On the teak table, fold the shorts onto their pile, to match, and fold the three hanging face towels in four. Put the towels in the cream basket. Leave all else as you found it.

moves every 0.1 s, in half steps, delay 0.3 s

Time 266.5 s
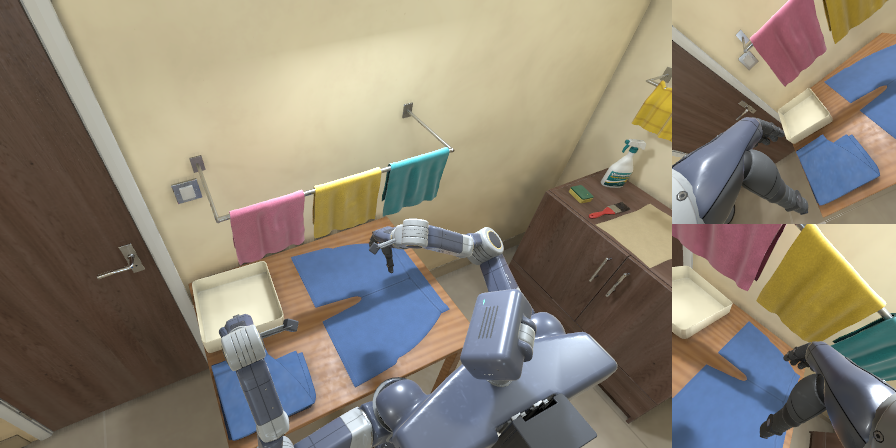C546 R533739448500600500458500591092t515493624i521599626m504601625r488601622l472601604e609727447 L446725367500600500542500409092t515507624i521401626m504399625r488399622l472399604e467738304

R540544524504500501500t501517500i500492500m500496500r500494500l500494501e560516515 L543558554504500501500t501484500i500508500m500504500r500506500l500506501e493536507
R540544524503500503500t500502500i500499500m500499500e553526514 L543558557504500501500t500498500i500501500m500501500e491536516
R540544524503500503500t500514499i500493500m500494500l500498500e555526511 L540558557504500501500t500485499i500508500m500506500r500502500e489534517
R542544526t499496500i500500499e562512504 L538556556506500503500t499503500i500500499m500503500e486532520
R542544526504500501500e561516503 L537556557e489530523
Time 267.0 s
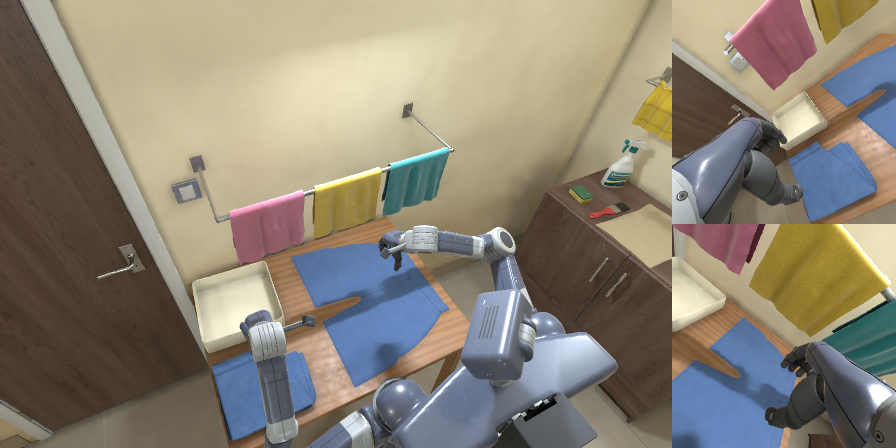C546 R542749453499600503458497591062t515510625i521585626m504589625r488586622l472587609e621731451 L454737378499600502542503409063t515491625i521414626m504411625r488415622l473412609e468744301

R542544526504500501500t500493500i500502500e555526503 L536556558504500501500i500498500m500501500e485526527
R540544524504500501500e551532501 L534556560506500503500e488524530
R539544526503500503500e551536499 L531556560e488524533
R538544527503500503500 L529554560504502501500e487530546
R539544526504500501500 L530554561506502503500e489534550
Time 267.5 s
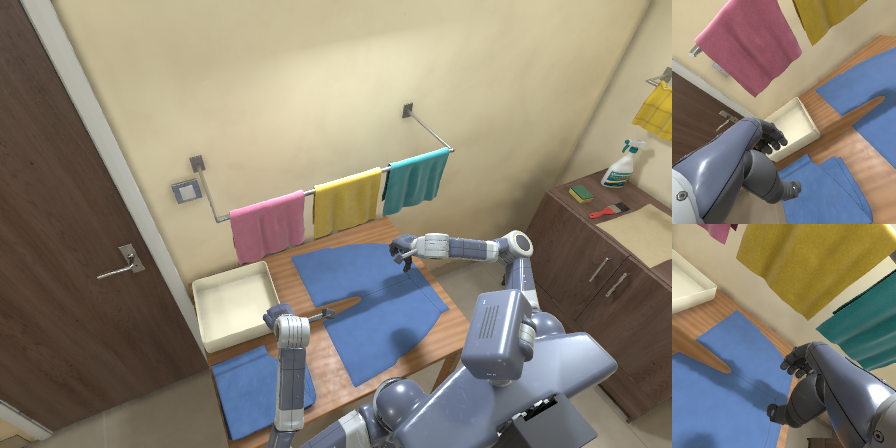C546 R552761461497600506458493591056t515512625i521583625m504583625r488584622l472585609e637737452 L464753394497600506542507410056t515488625i521417625m504416625r488416622l473415610e465752307

R539544526504500501500 L529554560506500503500
R538546527504500501500e544552492 L526552560
R538546527504500501500 L524552562506500503500
R538546527504500501500 L523554563
R535544527504500504500 L520552563506500503500
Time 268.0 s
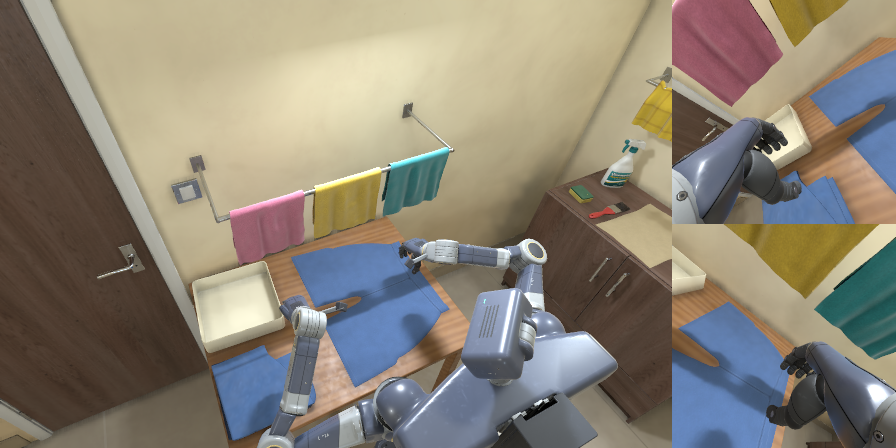C546 R562773468496599509458490590057t515511624i521583625m504583625r488584622l472585609e651747451 L471769412496599510541511410057t515489625i521417625m504417625r488416622l473415610e462759318

R535544527504500504500 L517552563
R535544527504500501500 L516552565506500503500
R533544529504500501500 L515550566e504520554
R533546529506500503500 L513550568506500503500e506516552
R535546530 L512550569506500503500
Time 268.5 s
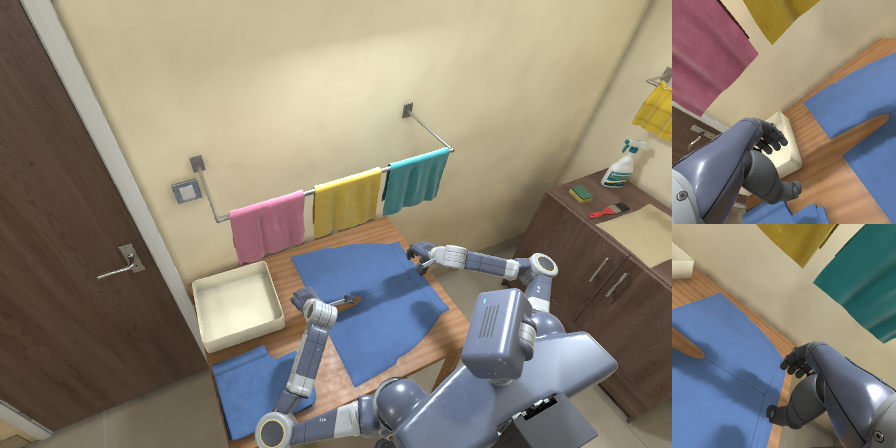C546 R571786476493599513458485590057t515511624i521583625m504583625r488584622l472585609e662760446 L477784429494599514541515410057t515489625i521417625m504417625r488416622l473415610e461766331

R533544532504500501500e530526474 L510550570506500503500
R531544532506500503500e529528472 L508548571506498503500
R531546532506502503500e522530474 L505548571506498503500
R531546532506502503500e519530474 L503548572506500503500
R529544530506500503500e516530474 L502546574506500503500
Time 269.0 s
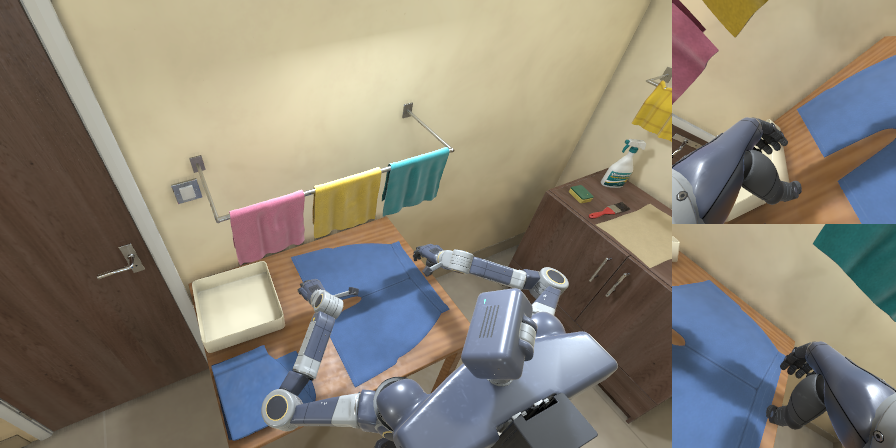C546 R580799485492598517458481589057t515511624i521583625m504583625r488584622l472585609e672769439 L480798449492598518541519411057t515489625i521417625m504417625r488416622l473415610e463772346

R528542529e514526477 L499542571506500503500
R523536525504500501500e509522481 L499536559
R519530521504500501500e507514487 L497528547504500501500
R512518514 L498518531
R507510507501500501500 L498510517
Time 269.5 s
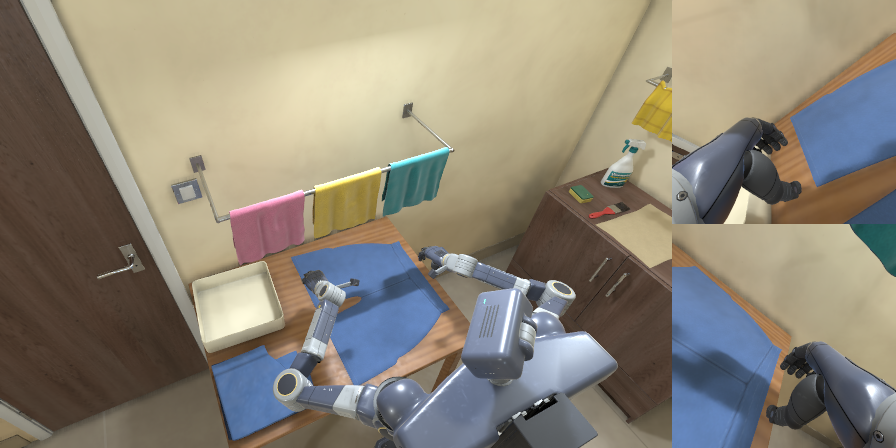C546 R588811494490597521459477588057t515511624i521583625m504583625r488584622l472585609e677776431 L481811469490597521540524412057t515489625i521417625m504417625r488416622l473415610e469777361

R503504500 L497504506
R501500499
hold
hold
hold
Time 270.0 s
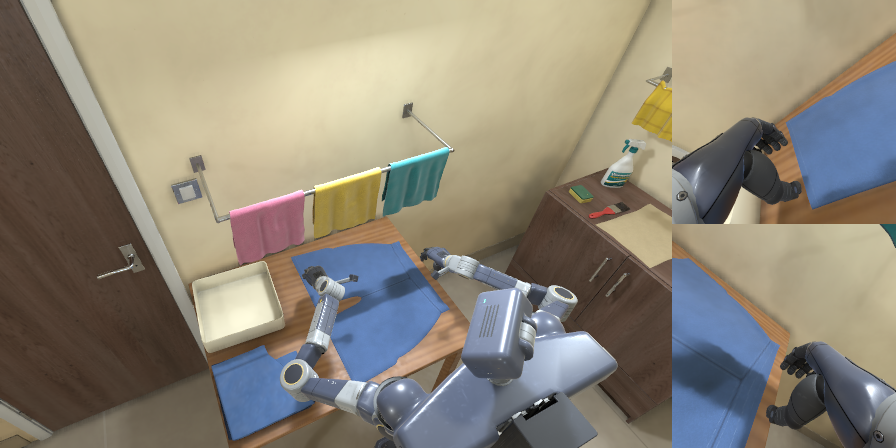C546 R591816498489597523459474588057t515511624i521583625m504583625r488584622l472585609e679779429 L480816477490597523540525412057t515489625i521417625m504417625r488416622l473415610e472778367

hold
R500496497 L500496497
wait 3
B503500500
B510500500
B521500500
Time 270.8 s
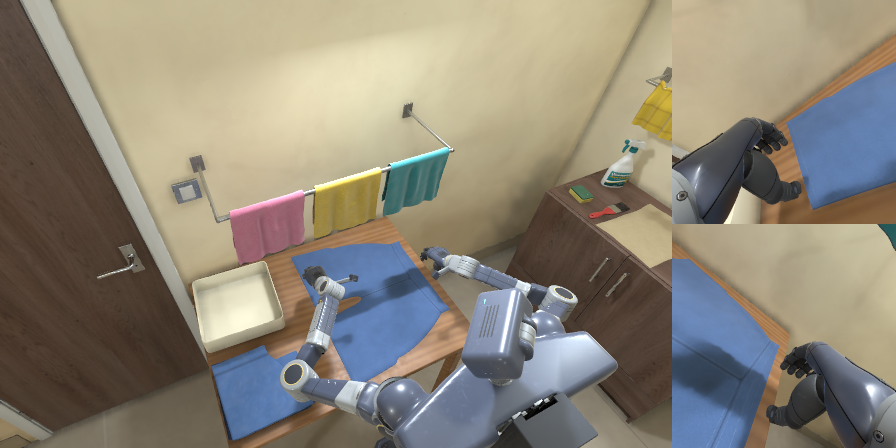C546 R591816498489597523459474588057t515511624i521583625m504583625r488584622l472585609e679779429 L480816477490597523540525412057t515489625i521417625m504417625r488416622l473415610e472778367

L500504503500500500500 B532500500
R497504503 L499504504 B541500500
B547500500
B550500500
B550500501
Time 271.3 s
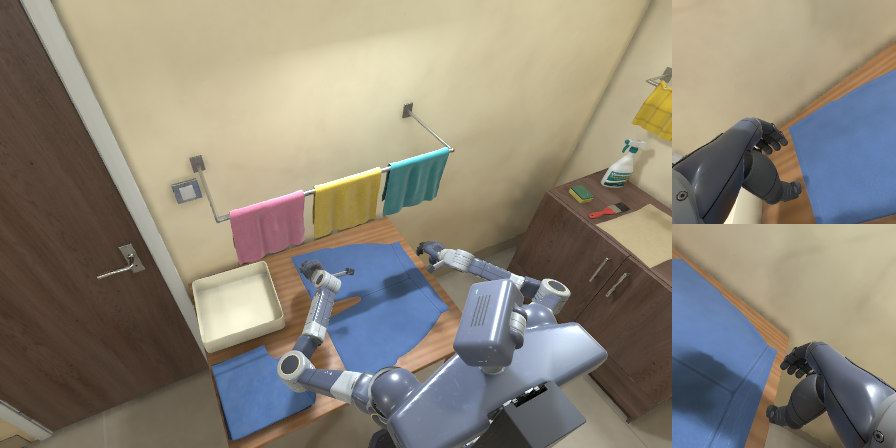C546 R586816507489597523459474588057t515511624i521583625m504583625r488584622l472585609e675779437 L476816487489597524540526412057t515489625i521417625m504417625r488416622l473415610e469778374

B549500501
B545500500
B538500500
B528500500
B518500500
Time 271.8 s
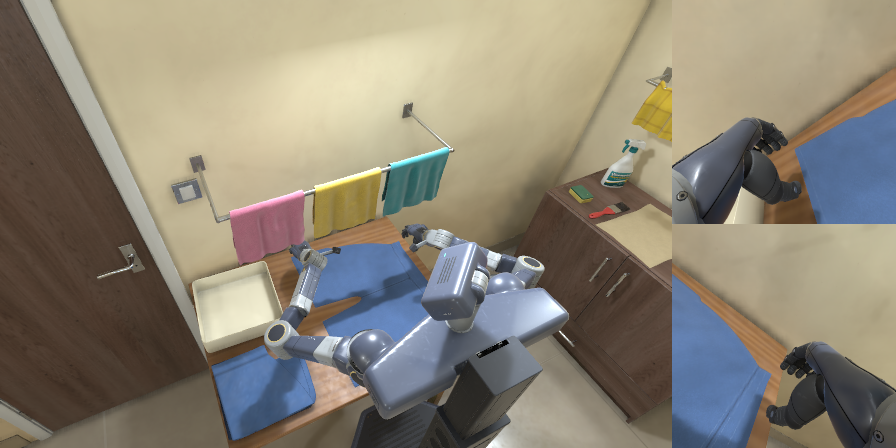C546 R575816532489597523459474588057t515511624i521583625m504583625r488584622l472585609e664779461 L464816511489597523540526412057t515489625i521417625m504417625r488416622l473415610e457778398

hold
hold
hold
hold
hold
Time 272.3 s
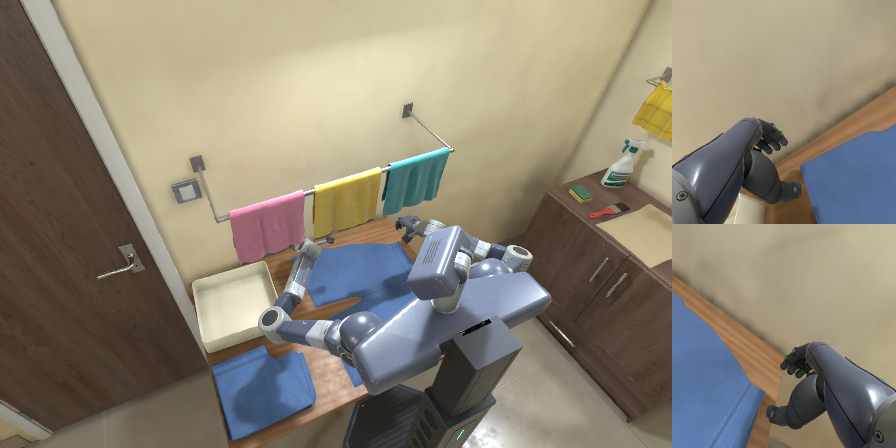C546 R570816542489597523459475588057t515511624i521583625m504583625r488584622l472585609e659779473 L460816521489597523540526412057t515489625i521417625m504417625r488416622l473415610e451778410

hold
hold
hold
R500506497499500499500t500505500i500496500m500496500r500496500l500496500 L499506499499500499500t500496500i500504500m500504500r500504500l500503500
R497516500494500497500t500506500i500498500m500498500r500495500l500495500 L497516503494500497500i500505500m500505500r500505500l500504500
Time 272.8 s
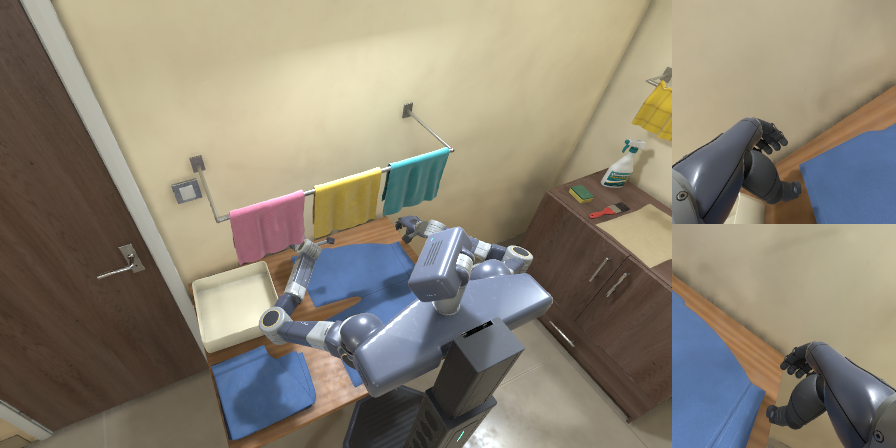C546 R570816542489597523459475588057t515511624i521583625m504583625r488584622l472585609e658779473 L460816521489597523540525412057t515489625i521417625m504417625r488416622l473415610e452778410

R494532503490500496500t501517498i500492499m500496499 L496532507490500496500t501500500i500501500m500501500l500504500
R494542503489500495500t500503500i500498500m500499500 L495544509489500495500t501493499i500504499m500502499
R493550502487500493500t501511498i500492499m500494499 L493550510487500493500t500498500i500501500m500502500
R494552503486500492500t499493501i500501500m500499500e474498522 L492552509484500493500t500495500i500504500m500503500
R493550504486500492500 L493550510484500493500t500501500i500499500m500501500
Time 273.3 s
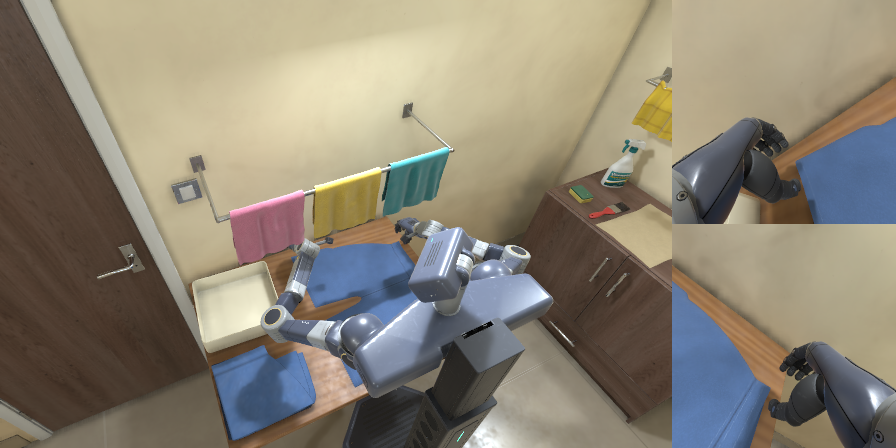C546 R570821542491598518459480589041t516522624i521577625m504579625r488579622l472580609e657779474 L459821522492598518541520411051t515486625i521421625m504420625r488421622l473419610e453779412

R493544504487502493500 L495546509487500493500i500499500
R494534500489502495500t500497500 L496536507491500495500
R499522499493500496500 L497522503494500497500t500501500
R500514497 L499512499e505494513
R501510499 L500510497e503496508
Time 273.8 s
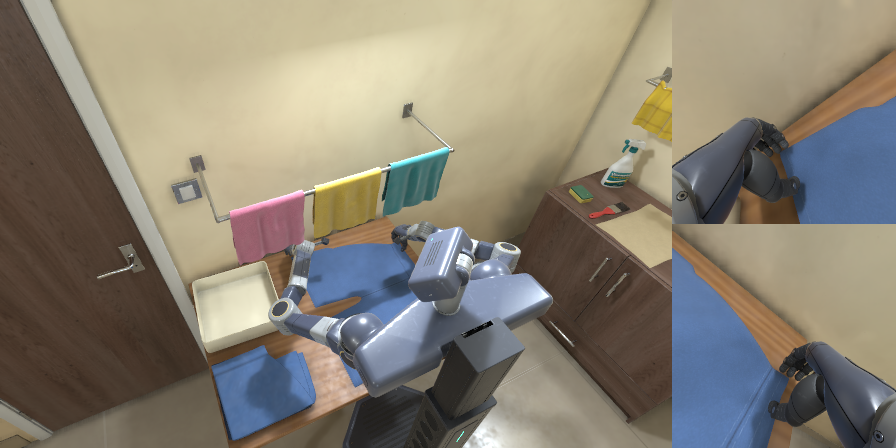C546 R568835543498600505458495591046t515516624i521577625m504578625r488579622l472580609e651780479 L458835525498600505542505409046t515483624i521423625m504423625r488421622l473420610e458780419

R500508497 L499508499
R499508499 L501508499
R499506499 L500506497
L500502497
hold
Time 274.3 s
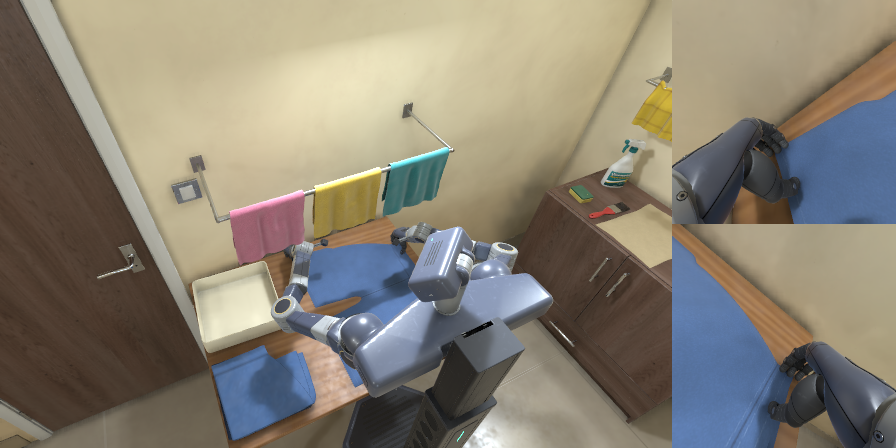C546 R568839543499600503458497591047t515516624i521577625m504578625r488579622l472580609e649781479 L457839525499600503541503409046t515484624i521422625m504423625r488421622l473420610e460780421

hold
R501502499 L500502497
R501504499 L500504497
R501504499
hold
hold
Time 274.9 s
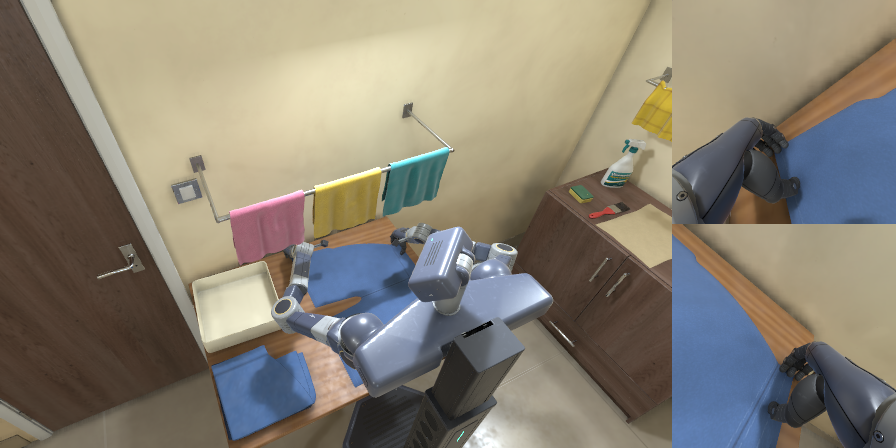C546 R568840543499600503458497591047t515516624i521577625m504578625r488579622l472580609e648782479 L457840525499600503542503409046t515484624i521422625m504423625r488421622l473420610e460780421

R501504496t500505500i500496500m500496500r500495500l500496500 L501502496t500495500i500505500m500505500r500505500l500503500
R503504494 L503502494
R504502493i500496500m500496500r500495500l500496500 L503500494i500505500r500505500l500503500
R504504493t500504500i500496500m500496500r500495500l500496500 L503502494t500496500i500505500m500505500r500505500l500503500
R504504493t500504500i500496500m500496500r500495500l500496500 L504502493500500500500t500496500i500505500r500505500l500504500
R503502491t500504500i500496500m500496500r500495500l500495500 L503500491t500496500i500505500m500505500r500505500l500504500
